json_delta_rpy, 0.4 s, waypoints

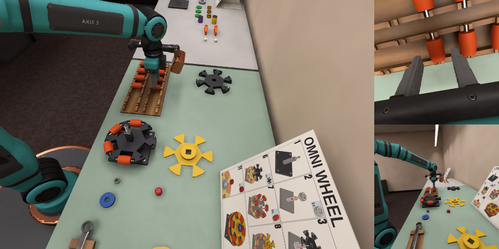R 476 355 64, 0 0 -100, 7 100 0, 41. Camera 590 -260 581, 3 60 -80, 100 2 5

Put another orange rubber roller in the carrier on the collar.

{"arm": {"position": {"x": -1.1, "y": -1.0, "z": -33.7}}}
